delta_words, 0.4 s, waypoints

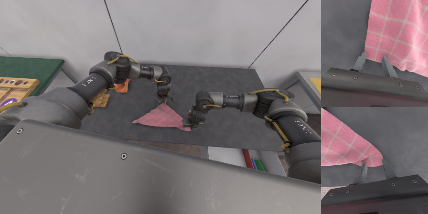R 190 697 242, -1 100 0, 100 1 9, 44. L 13 701 425, 0 100 -1, -72 0 -70, 45. Base. Head 12 60. Camera 1522, 0 87 50, 100 0 0

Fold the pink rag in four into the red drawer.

R left 1 down 13 tipaway 0 L down 9 B500500501
